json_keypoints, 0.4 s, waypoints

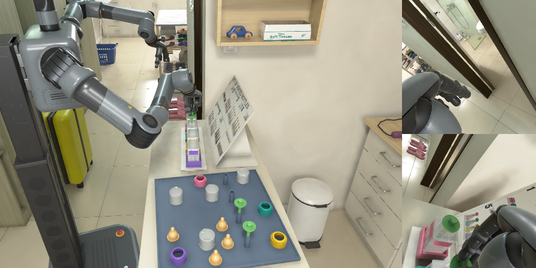R 552 12 1009, 0 1 -100, 70 71 0, 7, tips 17 33 123, 24 55 125, 6 56 124, -13 42 57. L 518 424 1118, 0 0 -100, -64 -77 0, 96, tips 17 13 122, 29 -106 123, 6 -107 125, -18 -107 121. Camera 168 -1184 1627, 29 81 -51, 94 -34 0
{"right": {"points": [552.1, 11.2, 1129.2, 542.5, 2.7, 1009.2, 561.2, 21.6, 1009.3], "thumb": [16.6, 32.6, 123.4], "index": [24.2, 54.9, 125.1], "middle": [5.6, 56.4, 124.5], "ring": [-13.5, 42.1, 57.2]}, "left": {"points": [517.5, 424.4, 1238.4, 480.8, 379.8, 1118.2, 555.3, 468.7, 1118.5], "thumb": [16.9, 12.6, 122.0], "index": [29.1, -106.0, 123.5], "middle": [5.6, -106.9, 124.6], "ring": [-18.0, -107.0, 121.0]}}

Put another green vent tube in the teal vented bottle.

{"right": {"points": [551.3, 10.5, 1103.8, 544.3, 4.5, 983.8, 558.4, 18.7, 983.9], "thumb": [18.6, 48.8, 118.3], "index": [23.2, 45.0, 121.4], "middle": [5.6, 48.4, 120.8], "ring": [-13.2, 41.3, 57.8]}, "left": {"points": [517.4, 424.2, 1238.4, 480.7, 379.6, 1118.3, 555.3, 468.5, 1118.6]}}
